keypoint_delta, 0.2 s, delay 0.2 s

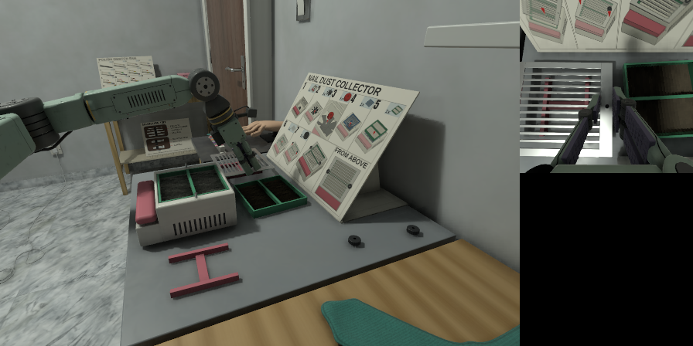R -36 312 714, 40 90 15, 35 0 -94, 19. Base. Camera 362, -1 43 90, 100 3 0

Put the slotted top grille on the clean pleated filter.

R500493500504501490496501510 B500500500
